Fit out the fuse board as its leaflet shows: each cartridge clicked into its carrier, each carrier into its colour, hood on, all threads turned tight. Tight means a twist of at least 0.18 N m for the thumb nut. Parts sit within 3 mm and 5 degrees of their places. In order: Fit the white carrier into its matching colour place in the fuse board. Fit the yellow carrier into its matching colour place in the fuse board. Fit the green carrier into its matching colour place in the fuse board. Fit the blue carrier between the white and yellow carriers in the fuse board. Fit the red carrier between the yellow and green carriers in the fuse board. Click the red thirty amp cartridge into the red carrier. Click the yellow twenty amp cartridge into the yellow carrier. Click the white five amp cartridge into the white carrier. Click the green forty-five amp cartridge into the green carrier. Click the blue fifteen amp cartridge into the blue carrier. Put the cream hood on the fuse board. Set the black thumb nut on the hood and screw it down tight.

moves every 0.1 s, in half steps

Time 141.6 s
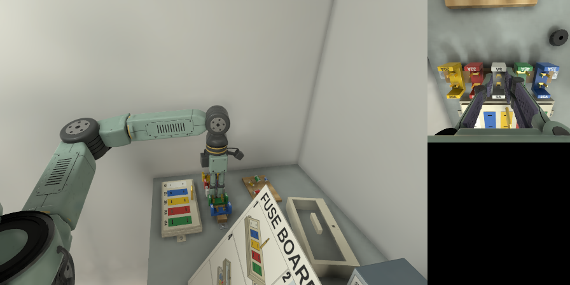C528 R504622400500600500518500402023e415572389

R500466500
R498438501
R492418502
R467420511
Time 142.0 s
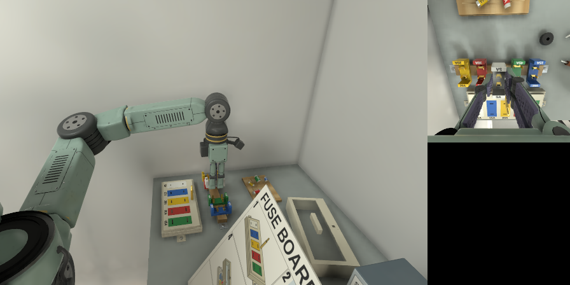C528 R503610400500600500518500402023e415566387

R440436520
R416462528
R406486529
R404502530
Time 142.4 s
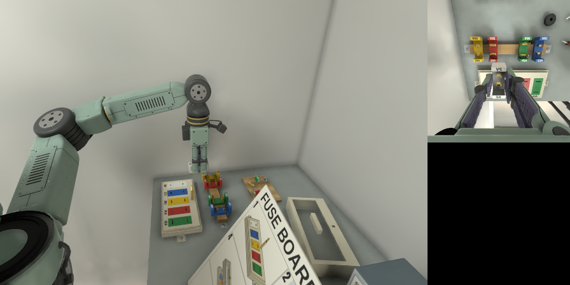C528 R488601405500600500518500402023e403564383

R410508529
R434520522e444504478
R454534516e456494478
R475544508e471502487
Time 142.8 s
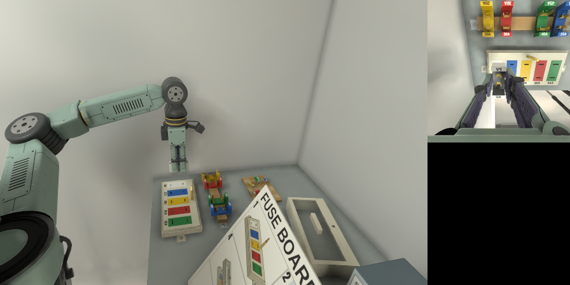C528 R473604409500600500518500402023e390565379

R489550505e482516497
R496548500
R500538500
R500520500
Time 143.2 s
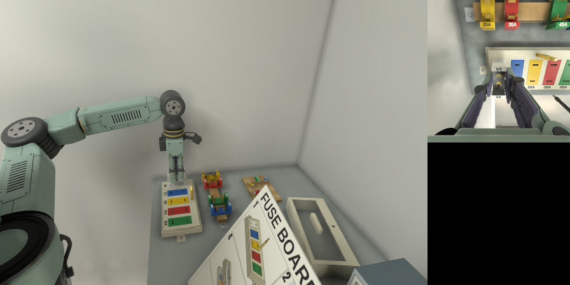C528 R471615410500600500518500402023e388568379

hold
hold
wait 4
R499500498
R496502498502500499500
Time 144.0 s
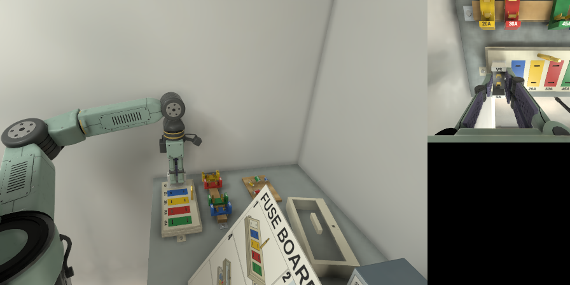C528 R471616410500600500518500402023e388569379

R496506498
R497508499
R500510500
R500510500
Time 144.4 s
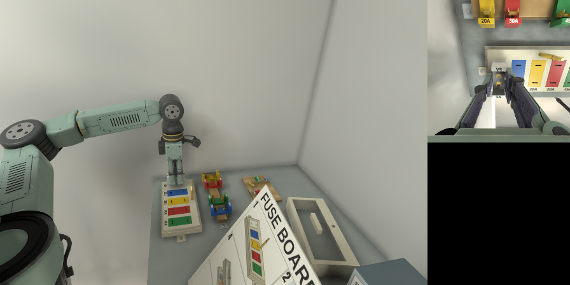C528 R470617410500600500518500402023e387569378

hold
hold
R500502500
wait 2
R500508500
R500514500
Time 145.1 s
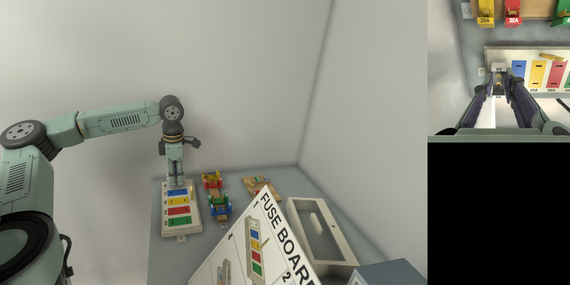C528 R470618410500600501518501402023e386570378

R500518500
R500520500
R500522500
R500524500
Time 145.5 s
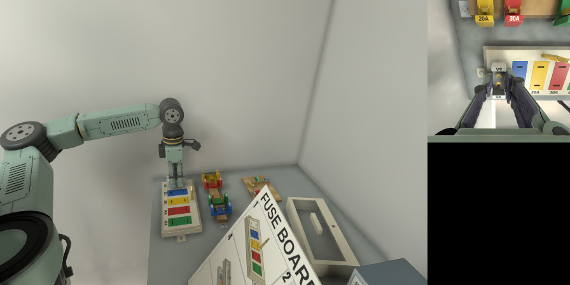C528 R470620410500600501518501402023e386571379

R500518500
hold
R500508500
R500498500
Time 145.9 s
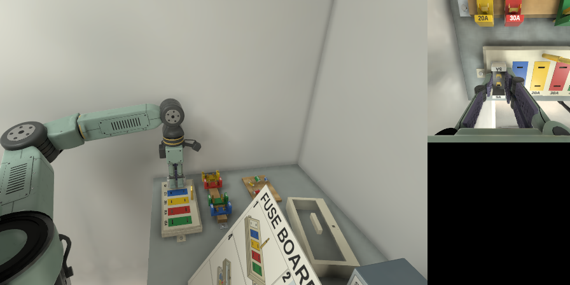C528 R470620410500600501518501402023e386571379

R500496500
hold
hold
R500496500499498498510
R500496500499498498506
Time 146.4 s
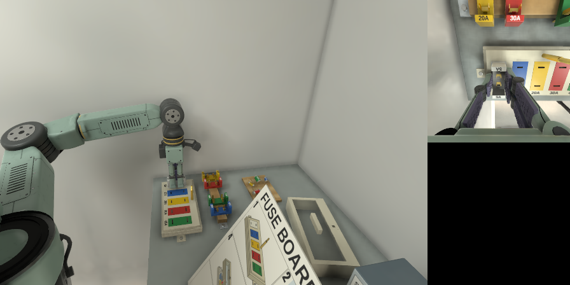C528 R471620410501600500519500402025e386571379

R500496500500500500500
hold
hold
hold
R500486500
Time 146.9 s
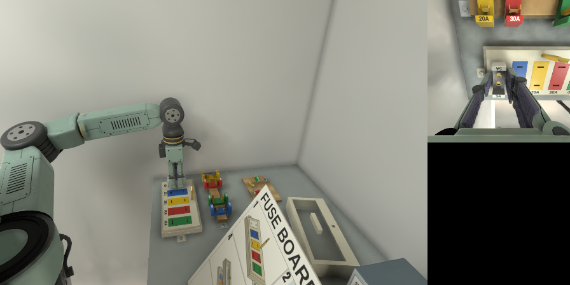C528 R470620410500600500518500402029e386571379

R500470500
R505444501
R515430505
R543440516
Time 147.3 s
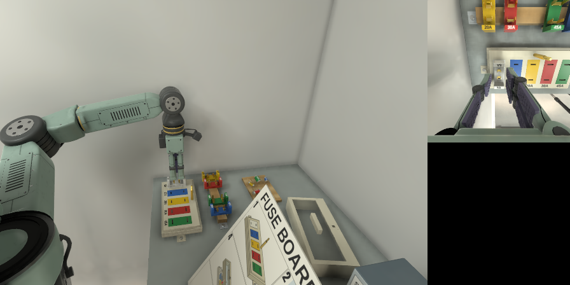C528 R472609410500600500518500402029e389566378

R569462526
R589484530
R590496532
R586504530
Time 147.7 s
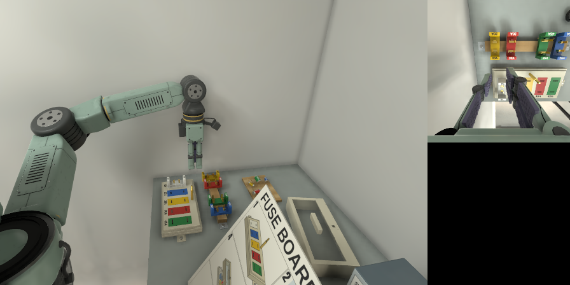C528 R488604416500600499518499402029e406563384

R574512525
R554526519
R528540511
R510542505
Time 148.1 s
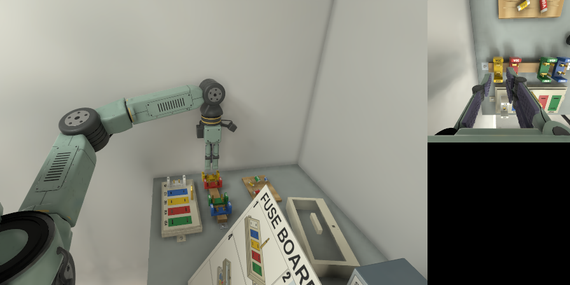C528 R500609420500600500518500402029e418565387

R503534501
R500518500
hold
hold
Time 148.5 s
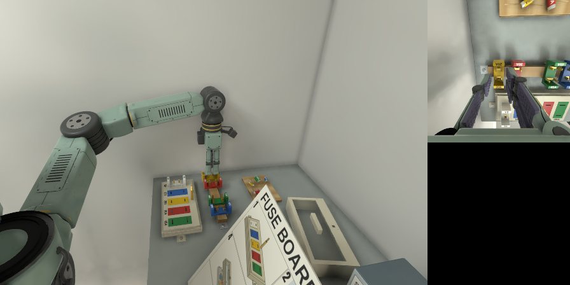C528 R500613420500600500518500402029e417567388

hold
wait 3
R500510500
R499520498
R497530499
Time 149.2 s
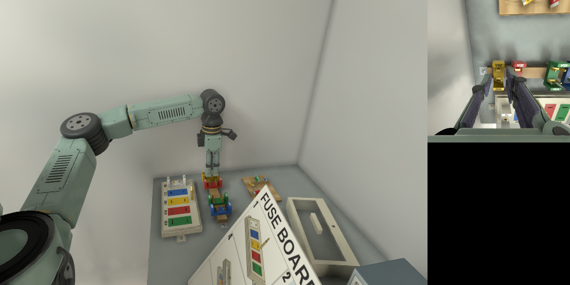C528 R500616420500600500518500402029e417568388

R498532501
R498530501
R500524500
hold
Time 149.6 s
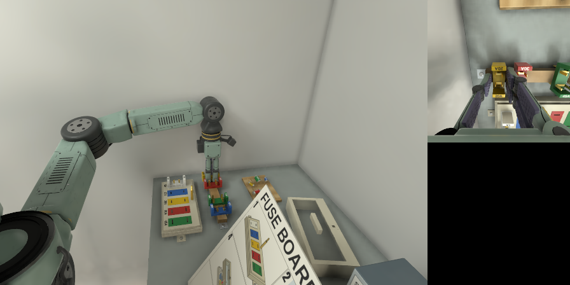C528 R500621420500600500518500402029e416571388

R499504498
hold
R500500500498500501471
hold
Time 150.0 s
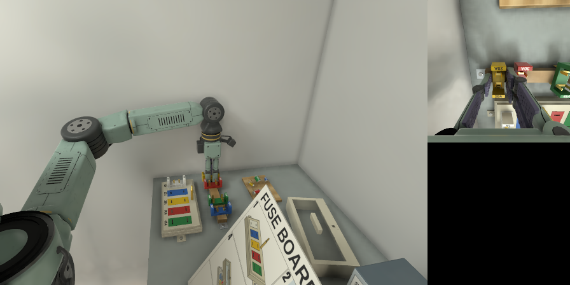C528 R500622420500600500518500402027e416571389

hold
hold
hold
hold
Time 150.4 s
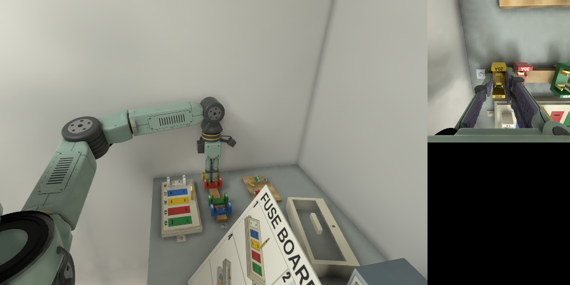C528 R500622420500600499518499402023e416571389

hold
hold
R500484500
R500464500
R498432497
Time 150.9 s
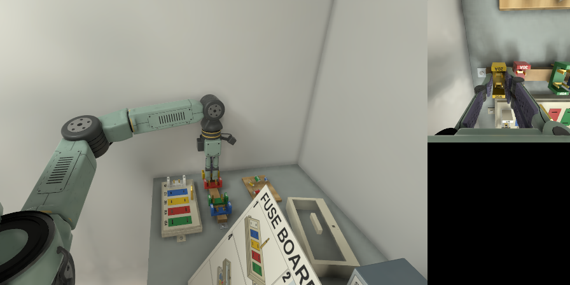C528 R500620420500600499518499402023e416569388

R491412489
R472416466
R450440441500500500500
R437468424
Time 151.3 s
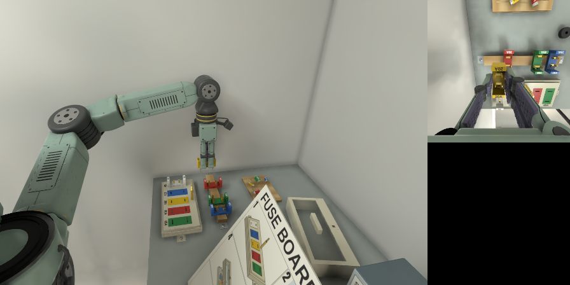C528 R494603414500600500518500402023e411561384

R431490418
R429502414
R434506418
R446516434
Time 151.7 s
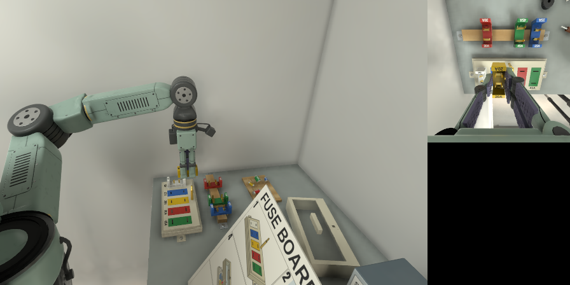C528 R482601398500600501518501402023e393560378

R462530453
R478546471
R489556486
R495550496
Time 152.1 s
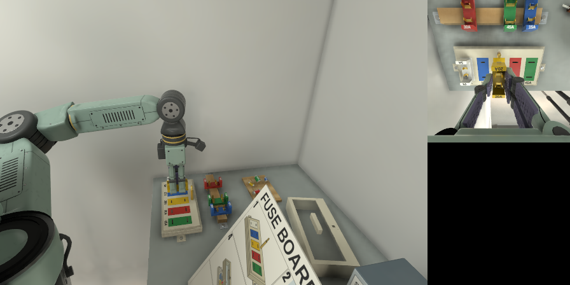C528 R475610389500600500518500402023e386563376

R499540498
R500522500
hold
hold
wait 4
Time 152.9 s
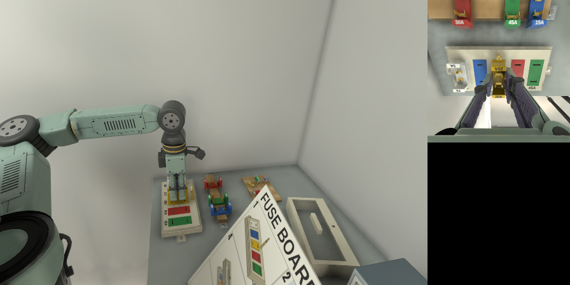C528 R474615389500600500518500402023e386566377

R500502500502498499500
R499504498
R499506498
R500508500
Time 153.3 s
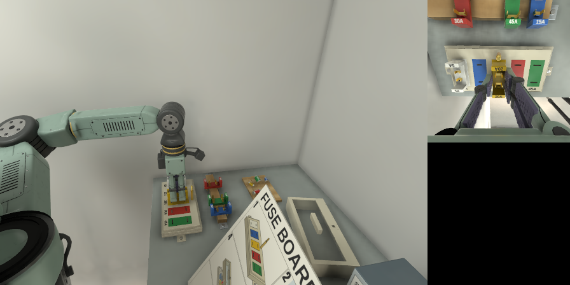C528 R474616389500600500519500402023e385566376

R500510500
R500510500
hold
hold
hold
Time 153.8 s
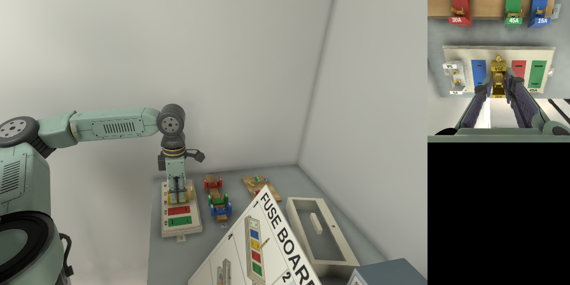C528 R474618389500600500519500402023e385567377

R500508500
R500514500
R500520500
R500520500
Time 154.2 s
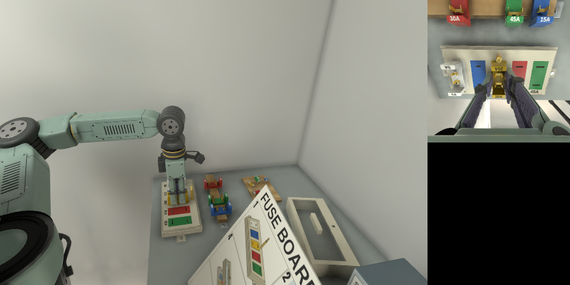C528 R474619389501600501519500402023e385567377

R500522500
R500524500
R500520500
R500518500
R500508500
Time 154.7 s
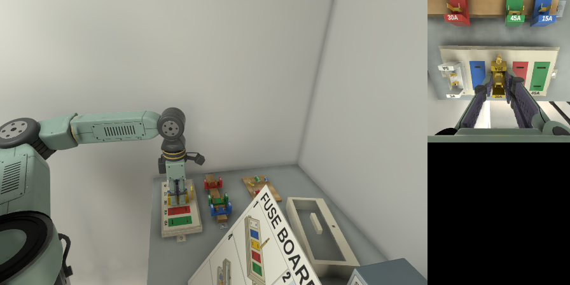C528 R474620389500600501519501402023e385568377

R500500500
R500498500
hold
R500496500
hold
R500496500500500500510
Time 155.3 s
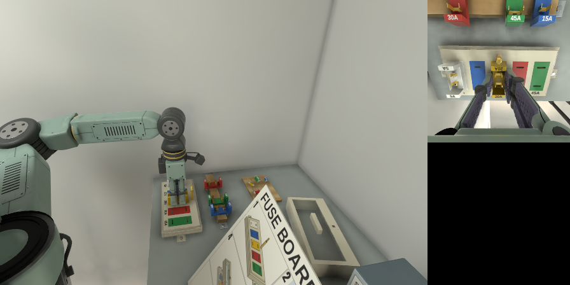C528 R474620389500600500519500402023e385568377

R500496500500500500506
hold
R500502500
hold
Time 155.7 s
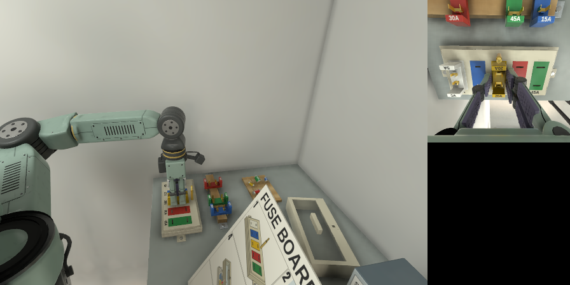C528 R474620389500600500519500402029e385568377

hold
hold
R500486500
R500470500
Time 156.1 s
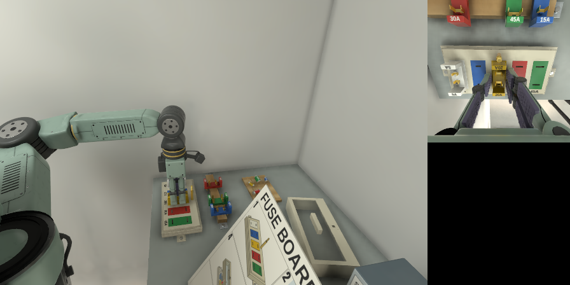C528 R474618389500600500519500402029e385567377

R504446500
R516430500
R545438501
R574462502
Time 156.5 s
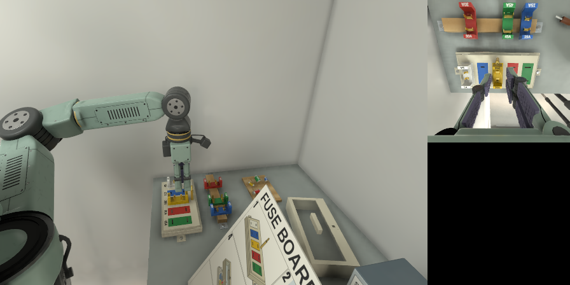C528 R479606389501600500519500402029e390561377

R592484500499502503500
R598494499500502500500
R592504500
R577512500
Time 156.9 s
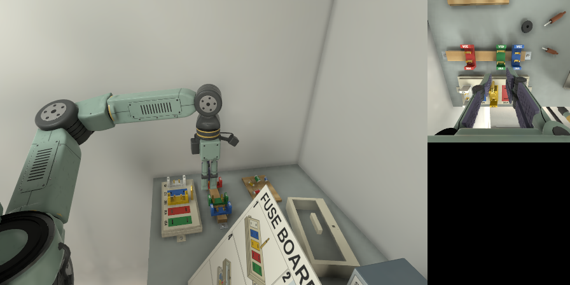C528 R500605389500600500518500402029e409558383

R557526501
R531538500
R510540501
R503534501
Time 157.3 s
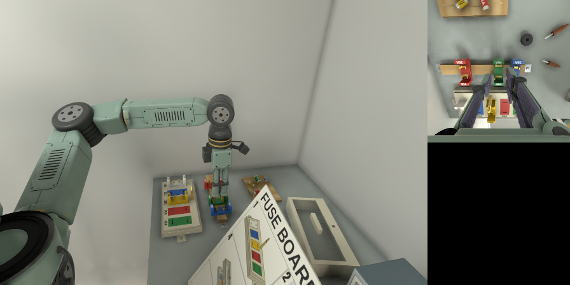C528 R506612390500600500519500402029e416560385

R500520500
hold
hold
hold
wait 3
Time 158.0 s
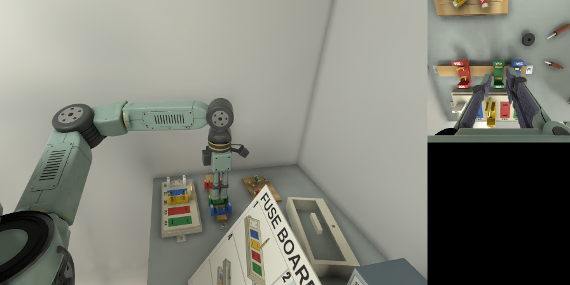C528 R506613389500600500518500402029e416561385

R500510500
R500520500
R500528500
R500532500
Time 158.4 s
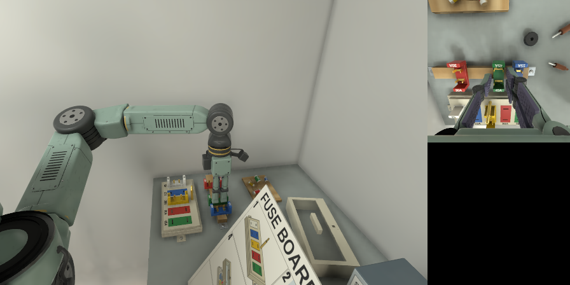C528 R506618389500600500518500402029e415563386

R500530500498500501500
R500524500
R500512500
hold
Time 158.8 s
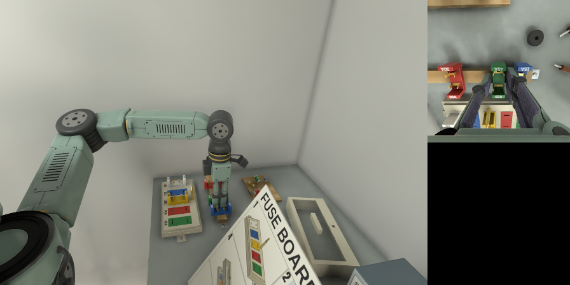C528 R506622389500600499518499402029e416565387

hold
R500500500500500500471
hold
hold
hold
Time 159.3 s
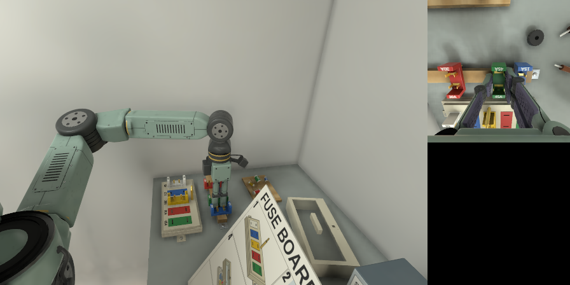C528 R506622389500600499518499402024e415565387

hold
hold
hold
hold
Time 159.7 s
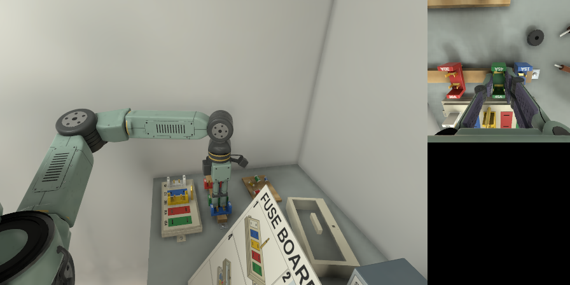C528 R506622389500600499518499402023e415565387

R500486500
R500466500
R497438499
R492418495
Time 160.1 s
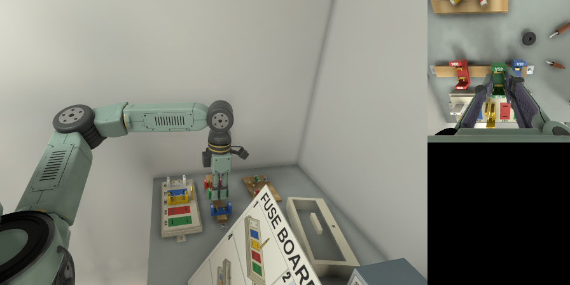C528 R505615389500600499518499402023e416562386

R473422479
R451436462
R431464448
R420486441
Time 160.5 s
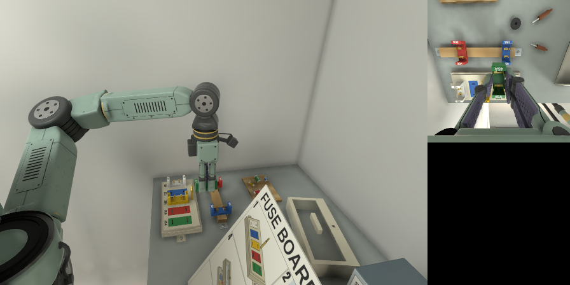C528 R494601381500600500518500402023e407555381

R420502441
R424508444
R440520455498500501500
R460534468
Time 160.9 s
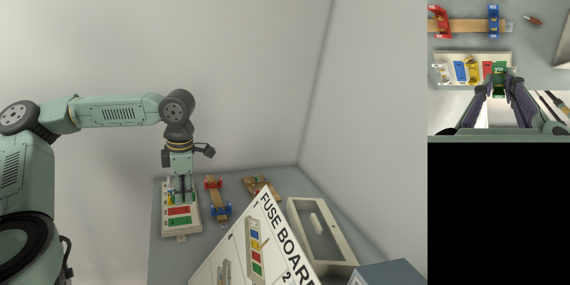C528 R480604370500600500518500402023e392556376

R477548481
R490552492
R496548498
R499536498
